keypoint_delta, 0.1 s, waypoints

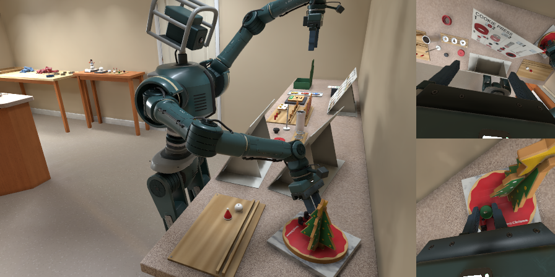R 314 560 704, 33 86 -38, -73 -1 -68, 28. L 420 113 1199, 0 100 0, -42 0 -91, 110. Base. Camera 1522, -2 39 92, 100 4 0

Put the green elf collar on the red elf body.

R499502499512500512492500492 L501501500 B500500500
